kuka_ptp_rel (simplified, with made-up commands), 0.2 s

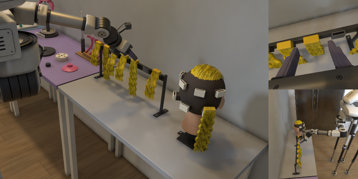R joints -84 105 98 112 112 41 -48, 800 233 264, 71 5 -71, 8 -100 0, 59. Torso joints 686. Base. Camera 92 -644 739, 56 66 -50, 78 -62 6

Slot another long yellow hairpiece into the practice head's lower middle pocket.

PTP_REL {A1 0.05, A2 -0.14, A3 0.11, A4 -0.32, A5 -0.10, A6 -0.13, A7 0.33}
